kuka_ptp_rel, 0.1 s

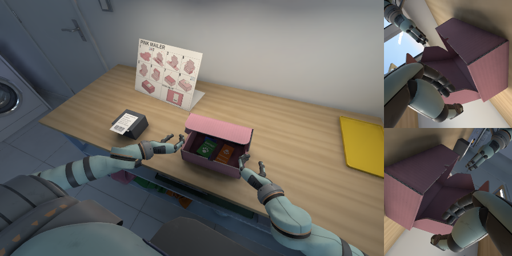R joints 32 40 -66 127 -12 -53 6, 411 -15 936, 95 3 -30, -2 100 4, 30, tips 13 16 104, 17 58 105, 4 58 105. L joints -17 60 -15 129 7 -7 -35, 390 271 930, 95 10 -30, -12 99 -4, 23, tips 13 -21 104, 18 -56 105, 3 -56 105. Torso joints 286. Base. Head 27 46. Camera 103 37 1411, 56 32 -76, 45 -89 -4

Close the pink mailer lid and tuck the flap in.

R: PTP_REL {A1 2.19, A2 2.26, A3 1.13, A4 2.20, A5 7.67, A6 -1.98, A7 0.25}
R: GRIP(38.7)
R: SET_thumb({thumb_x 0.9, thumb_y -4.8, thumb_z 0.0})
R: SET_index({index_x 0.6, index_y 4.7, index_z -0.2})
R: SET_middle({middle_x 0.0, middle_y 5.3, middle_z -0.3})
L: PTP_REL {A1 0.93, A2 6.12, A3 -0.17, A4 -0.66, A5 3.50, A6 1.18, A7 2.83}
L: GRIP(30.8)
L: SET_thumb({thumb_x -0.1, thumb_y 5.5, thumb_z -0.2})
L: SET_index({index_x 0.5, index_y -5.2, index_z -0.1})
L: SET_middle({middle_x 0.0, middle_y -6.0, middle_z -0.1})
